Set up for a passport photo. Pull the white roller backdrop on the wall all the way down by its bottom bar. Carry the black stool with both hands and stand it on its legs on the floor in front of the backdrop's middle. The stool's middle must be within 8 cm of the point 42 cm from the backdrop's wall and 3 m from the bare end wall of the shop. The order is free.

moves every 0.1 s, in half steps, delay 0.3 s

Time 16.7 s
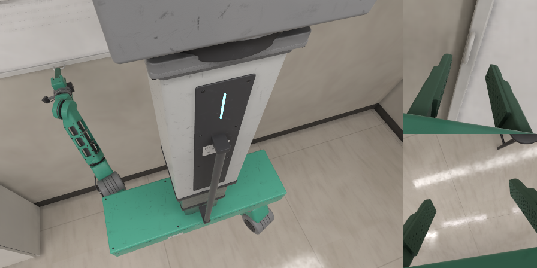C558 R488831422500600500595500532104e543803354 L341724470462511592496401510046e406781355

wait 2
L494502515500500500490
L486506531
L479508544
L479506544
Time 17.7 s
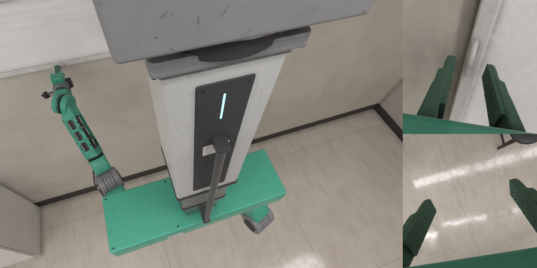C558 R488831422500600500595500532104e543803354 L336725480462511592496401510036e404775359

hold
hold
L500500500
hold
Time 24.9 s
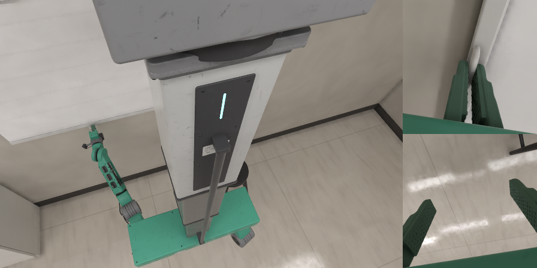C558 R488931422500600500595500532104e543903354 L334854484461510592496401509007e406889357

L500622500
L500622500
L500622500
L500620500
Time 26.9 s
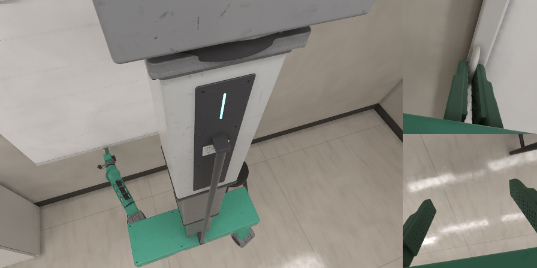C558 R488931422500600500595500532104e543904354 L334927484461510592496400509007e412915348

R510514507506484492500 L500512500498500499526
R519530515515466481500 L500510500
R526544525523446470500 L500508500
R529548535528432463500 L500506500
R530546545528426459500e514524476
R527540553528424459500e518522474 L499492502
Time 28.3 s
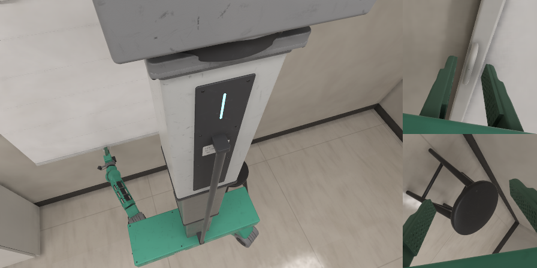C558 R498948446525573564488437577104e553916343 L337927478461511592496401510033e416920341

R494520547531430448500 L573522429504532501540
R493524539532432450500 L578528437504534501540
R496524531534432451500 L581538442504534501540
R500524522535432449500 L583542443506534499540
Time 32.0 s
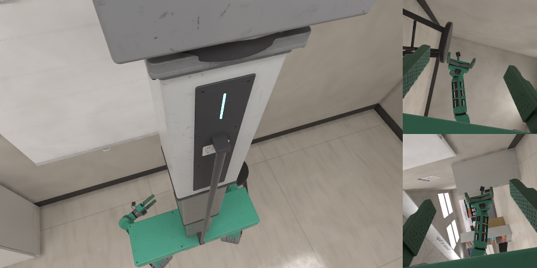C558 R507970430401500511500600500104e554935337 L427970403572500569500400501104e446936300

B501469506
B501461507
L506500502 B501454508
B501448509
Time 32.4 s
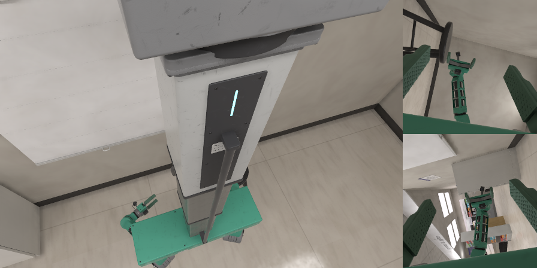C558 R512971432401499510499600500104e562935340 L432970404572501570500400501104e455936302

B501443510
B502438511
B502434512
B502431513
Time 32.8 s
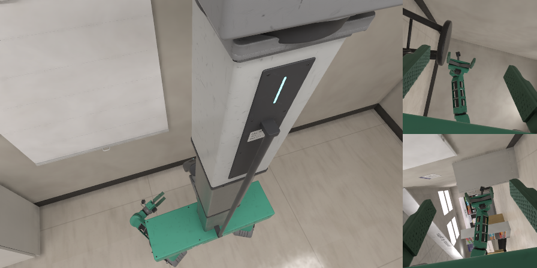C558 R528970440400499508499600500104e581935349 L449970409570500571500400501104e475936308

B502428513
B502426514
B502424514
B502425514
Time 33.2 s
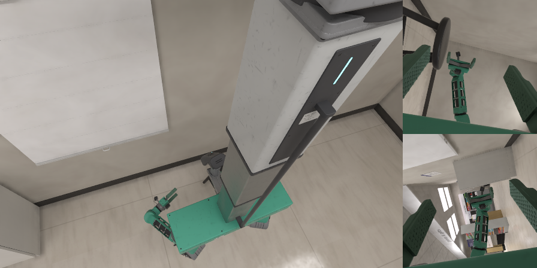C558 R547970449400499505499600500104e600935359 L469970416568500573500400501104e495936315

B502426513
B502429512
B502431512
B502434512
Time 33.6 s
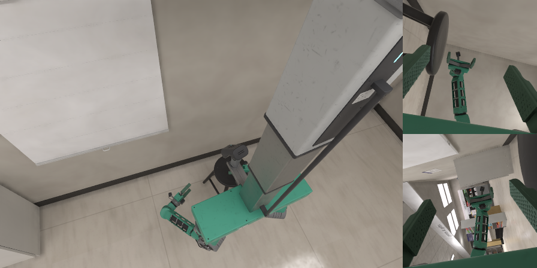C558 R574970464400500500500600500104e635935378 L498971427564500576500400501104e532936329

B502438512
B502444510
B501450509
B501457508
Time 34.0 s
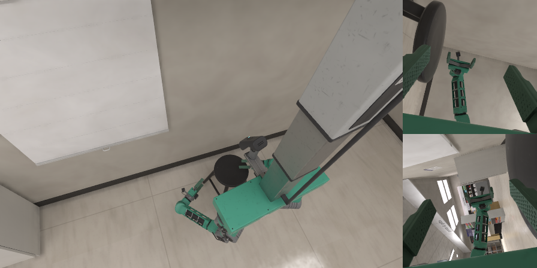C558 R596970476400500497500600500104e658935392 L520970437562500579500400501104e557936340

B501464507
B501471505
L496500499 B500478504
B500486502
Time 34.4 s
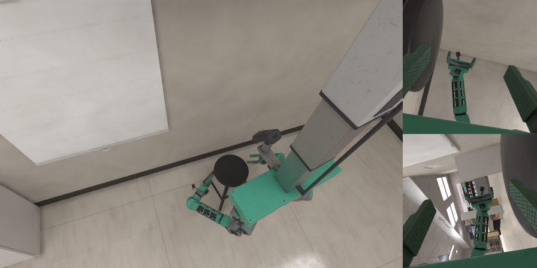C558 R610970485400500494500600500104e671935401 L535971444560500580500400500104e571936346

hold
hold
hold
hold
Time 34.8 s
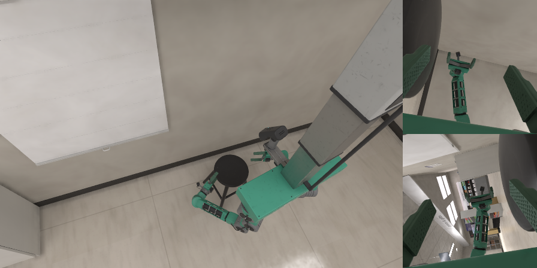C558 R617970490400500493500600500104e680935406 L543971449559500581500400500104e580936350

hold
hold
hold
hold
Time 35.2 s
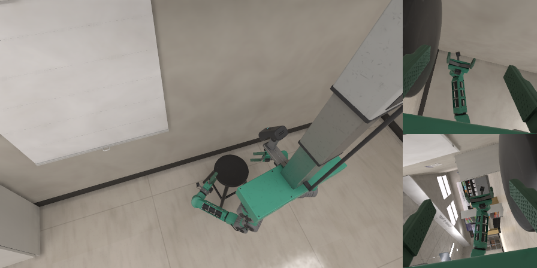C558 R616970489400499493499600500104e679935406 L542970448559500581500400501104e580936350

hold
hold
hold
R501522498 L501522498
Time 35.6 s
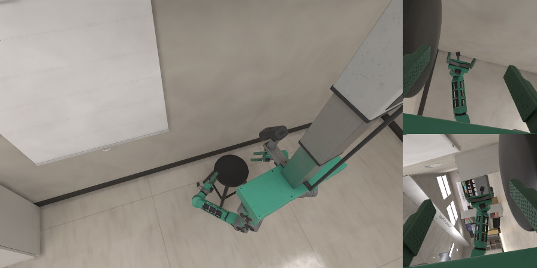C558 R616970489400500493500600500104e679935406 L542971448559500581500400501104e580936350

R499548497 L499546497
R499574494 L498574496
R496590492 L501590498
R484596491 L510596510
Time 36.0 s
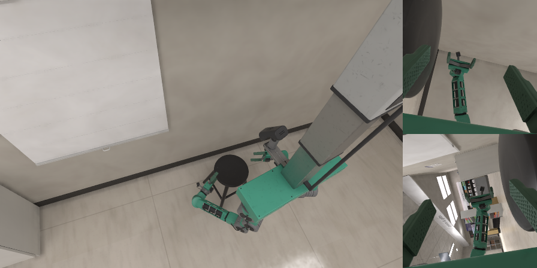C558 R617973489400500493500600500104e679936408 L543973448559500581500400501104e579937351

R465588491499500497480 L522588525500500500480
R441564493 L534564546
R426538495501500498460 L542538558499498502460
R427520493501500498460 L541520557499498502460
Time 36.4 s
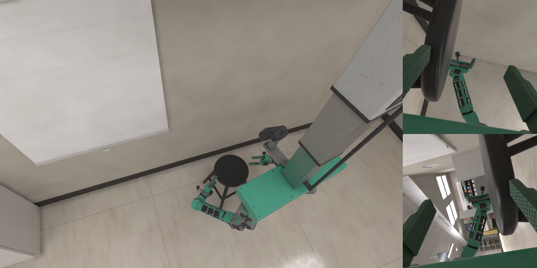C558 R614991488400499493499600500104e679937416 L544991449559500581500400500104e570938357

R440510495499502497460 L536512547499500502460
R455506495498502499460 L528506537500500500463
R463504497500500500467 L521504529
R478502500 L512502518
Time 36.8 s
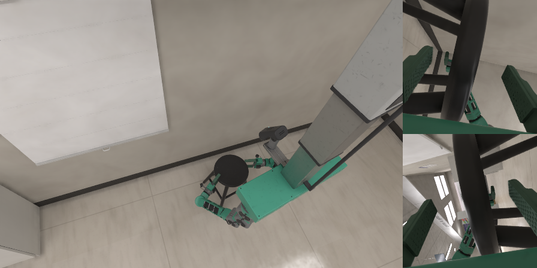C558 R600999487400500493500600500093e677937421 L552999460559500581500400500088e568937361

R492500502
hold
hold
hold
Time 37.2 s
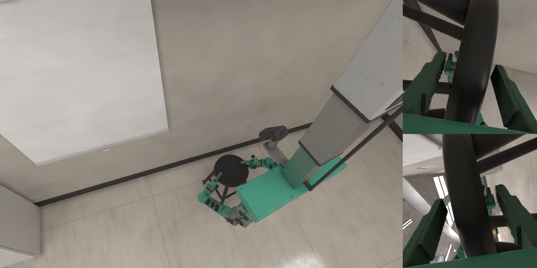C558 R594999486400500493500600500057e676937422 L555999465559499581500400499056e567937362

hold
L499498502
R499498502 L499498504
hold
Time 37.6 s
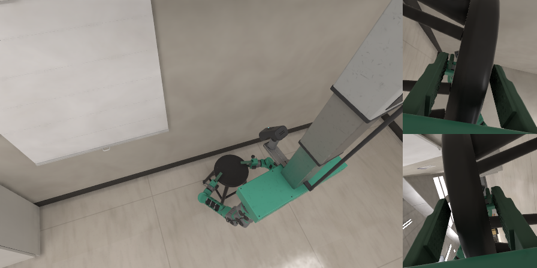C558 R594999486400500493500600500056e676937422 L556999465559500581500400500056e567937362

L500500500
hold
hold
hold
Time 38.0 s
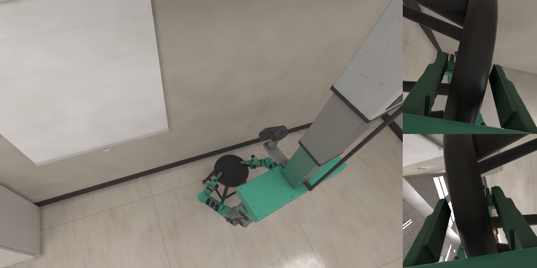C558 R594999486400500493500600500056e676937422 L556999465559500581500400500056e567937362

R502500501500500500460 L500500500500500500460
R502500501500500500460 L500500500500500500460
R500500500500500500460 L500500500500500500460
R500500500500500500460
R500500500500500500460
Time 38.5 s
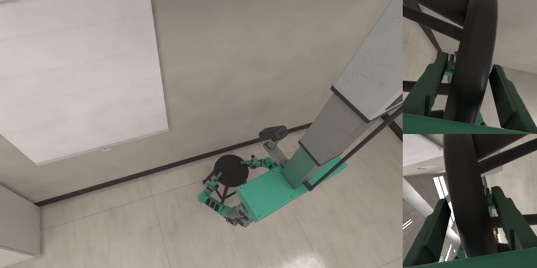C558 R594999486400500493500600500054e676937422 L555999465559500581500400500056e567937362

R500500500500500500461 L500500500500500500460
L502500501500500500460
L500498500500500500463
hold
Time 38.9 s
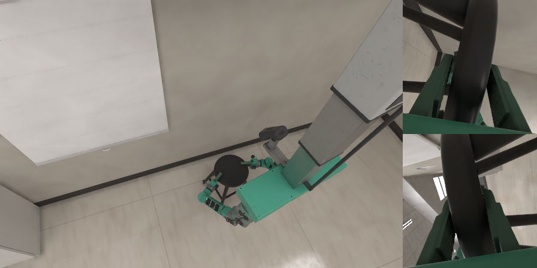C558 R594999486400500493500600500031e676937422 L555999465559500581500400500037e567937362

hold
R497488508 L497488505
R497478508 L497478505
R497462508 L497462505
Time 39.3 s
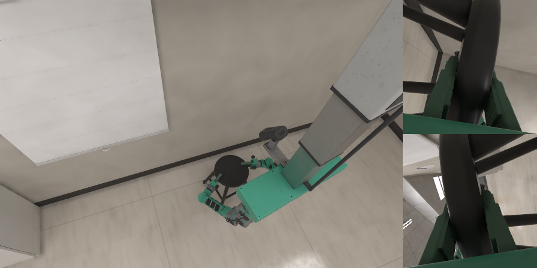C558 R594999485400500492500600500031e676937422 L556999464559500581500400500030e567937362

R496448509 L495448507
R496438509 L495438507
R496440509 L495440507
R497454508 L495454507
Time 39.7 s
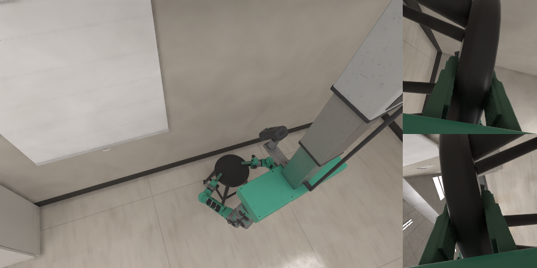C558 R594996485400501492501600499031e677937420 L556996464559500581499400501030e569938360

R497476508 L495476507
R497488508502502501500
hold
hold
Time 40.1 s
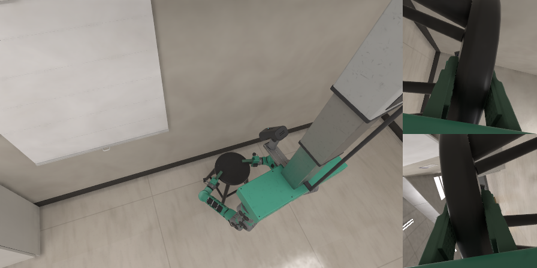C558 R594987485400500492500600500031e679937413 L556987464559500581500400500030e574937355

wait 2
R496494509
R495494511
hold
L498492503
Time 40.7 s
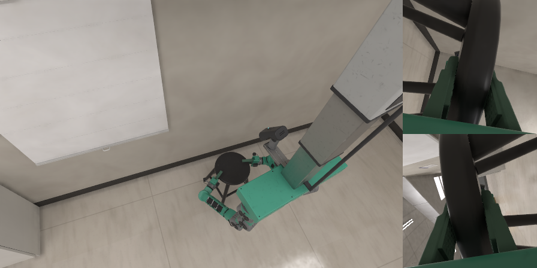C558 R594987485400500493500600500031e679937413 L556987465559500581500400500030e574937355

hold
hold
hold
B502501502
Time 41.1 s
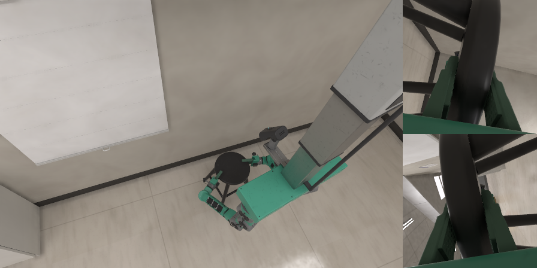C558 R594987486400500492500600500031e678937414 L556987465558500581500400500030e574937355

B507504507
B513508515
R489492512 B520512522
B527515529
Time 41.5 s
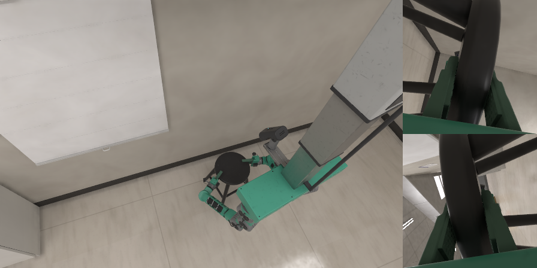C558 R594987486400500491500600500031e677937415 L556987464558500582500400500030e573937355

L485490507 B533519535
B538523542
B542526547
B547529552
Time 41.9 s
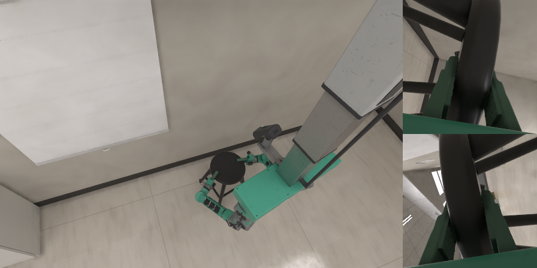C558 R581987488401500486500600500031e669937421 L544987464553500585500400500030e568937356

B551532556
B555535561
B558537565
B559538567
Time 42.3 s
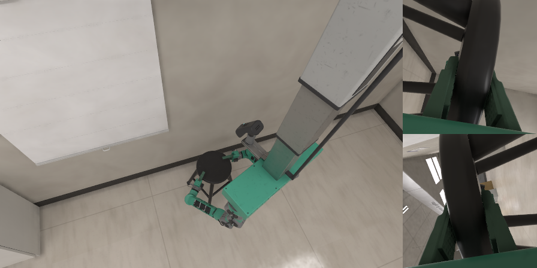C558 R549987491404500473500600500031e645937436 L516987463542500591500400500030e554937358

B562540570
B563541572
B563541571
B563541571
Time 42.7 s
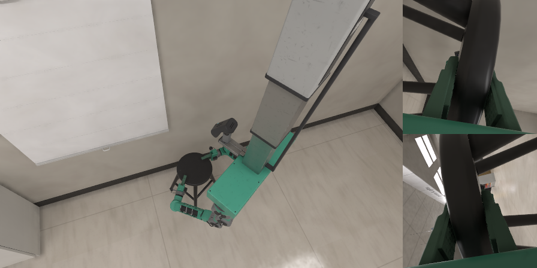C558 R505987487410500456500600500031e610937451 L477987454524500597500400500030e535937358

B563540570
B562539569
B559537567
B556536563
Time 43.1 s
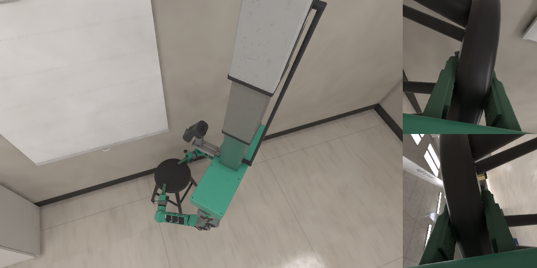C558 R457987473421500438500600500031e567937460 L437987434504500600500400500030e513937353

B553534559
B550531555
B545528551
B541525546
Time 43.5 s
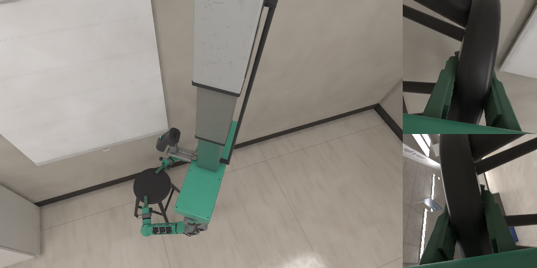C558 R412987449437500423500600500031e518937459 L400986407482500598501400500030e491937342

B535521539
B530518533
B524514526
B518510520
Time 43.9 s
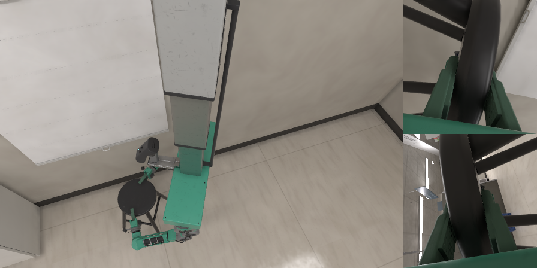C558 R388987429447500415500600500031e496937454 L382987386470500595500400500030e482937335

B511506512
hold
hold
hold
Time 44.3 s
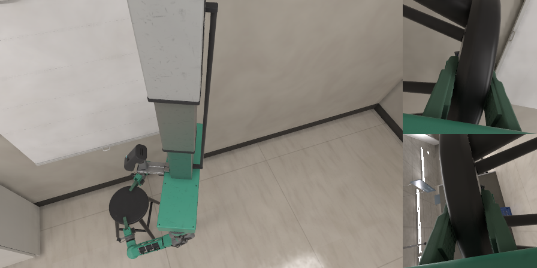C558 R374987415454500411500600500031e480937449 L372987372462500593500400500030e475937330

R486508500500500500500 L486508500500500500500
R467520494 L466520496
R451532493 L450530492
R449534494 L449532494
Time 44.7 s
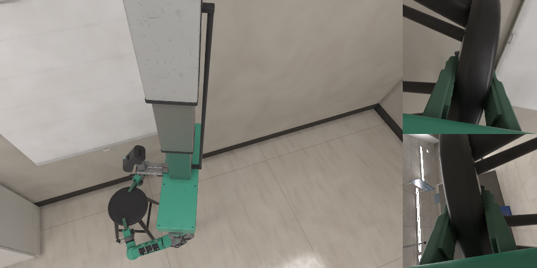C558 R374987415455500411500600500031e479937449 L372987371461500592500400500030e474937329

R462534495 L463534497
R481530499 L481530499
R494522501 L494522501
R500514500 L500514500
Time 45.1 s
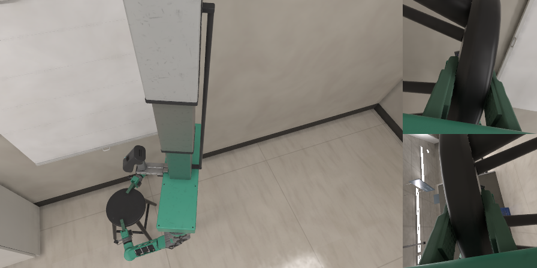C558 R366995414455499411498600499031e464936452 L364994370462500592502400500030e460936326

R498506499 L498506499
R496506499500500500527 L496508499500500500527
R493504500
L494502501
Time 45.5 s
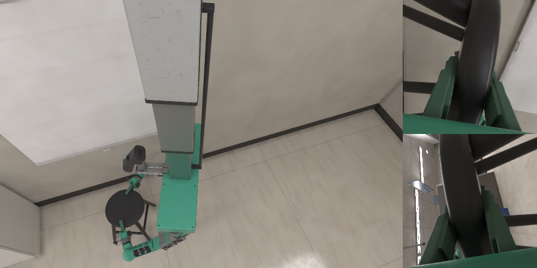C558 R366999414455500411500600500031e460935453 L363999370462500592500400500030e455935325

hold
R494502501
hold
hold
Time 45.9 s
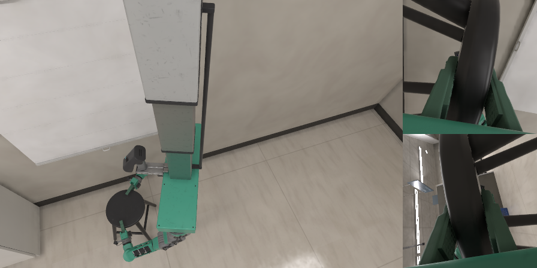C558 R365999414454500411500600500032e459934454 L363999370461500592501400500038e454935325

hold
hold
hold
hold
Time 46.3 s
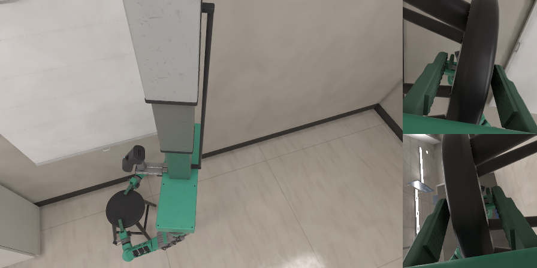C558 R365999414454500411500600500058e459934454 L363999370462500592500400500058e455935325

hold
hold
hold
hold
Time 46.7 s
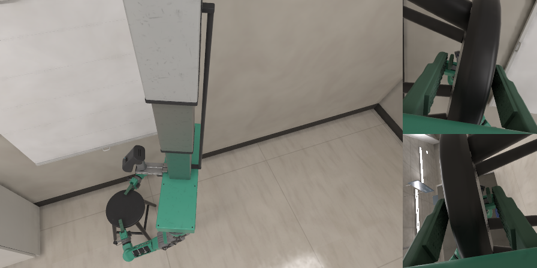C558 R365999414454500411500600500058e460935454 L363999370462500592500400500058e455935325

R501500498 L498500499
R504500498
hold
hold
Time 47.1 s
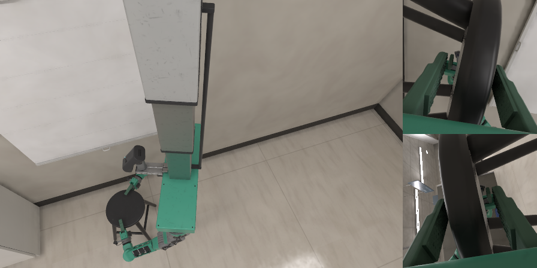C558 R365999414455500411500600500058e460935453 L363999370462500592500400500058e455935325

hold
hold
R511500515 L511500481
R527500535 L525500461
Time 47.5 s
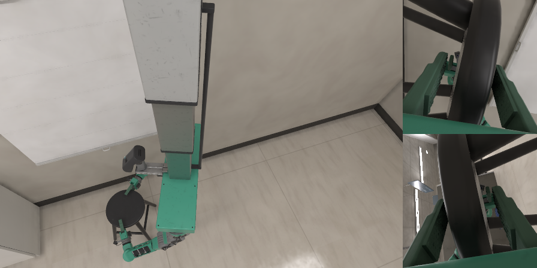C558 R366999413455500411500600500058e460935453 L363999370462500592500400500058e455935325

R545500555 L541500441
R557498566 L551496430
R564488566 L559486432
R570474553 L567474442
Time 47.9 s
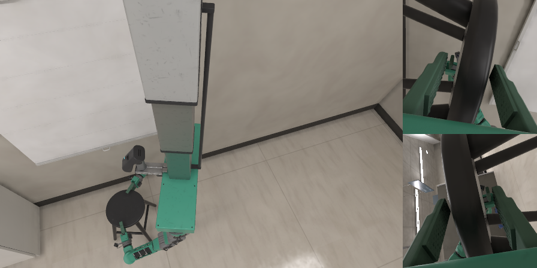C558 R370999420454500411500600500058e464936454 L367999363461500592500400500058e458936324

R573458531 L572458462
R576448513 L574448481
R562452502 L562452494
R543462498 L544462499
